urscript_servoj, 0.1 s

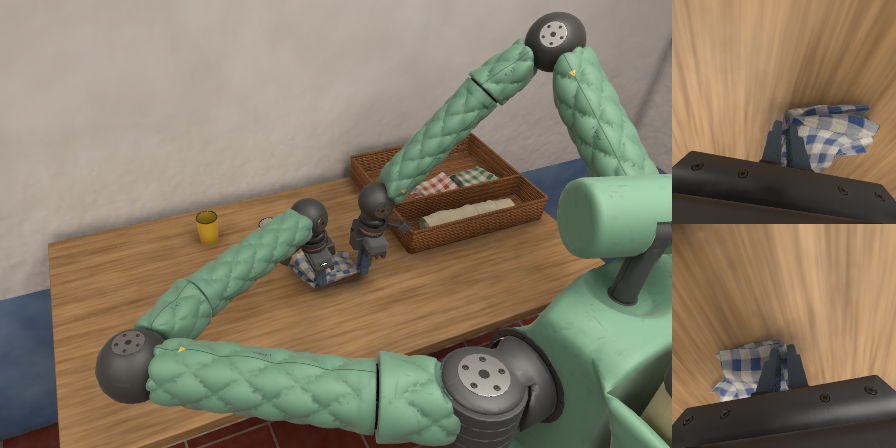R joints 131 4 -137 115 -56 35 174, 622 97 45, 2 10 -99, -99 12 -1, 10. L joints 88 58 -92 123 92 -79 -31, 638 209 44, -1 -17 -99, 99 -11 1, 8. Torso joints 537. Base. Camera -225 696 1019, 67 -40 -63, -49 -87 4
servoj([2.2802, 0.0715, -2.3981, 2.0011, -0.9787, 0.6163, 3.0293]) # right
rq_move(232) # right
servoj([1.5423, 1.0076, -1.6039, 2.1499, 1.5991, -1.3781, -0.5462]) # left
rq_move(237) # left
set_torso([0.537])
set_base([0.000, 0.000, 0.0000])

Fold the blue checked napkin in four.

servoj([2.3068, 0.0319, -2.4295, 2.0265, -0.9445, 0.5611, 3.0252]) # right
rq_move(242) # right
servoj([1.5331, 1.0221, -1.6114, 2.1800, 1.5850, -1.3705, -0.5308]) # left
rq_move(244) # left
set_base([0.000, 0.000, 0.0005])
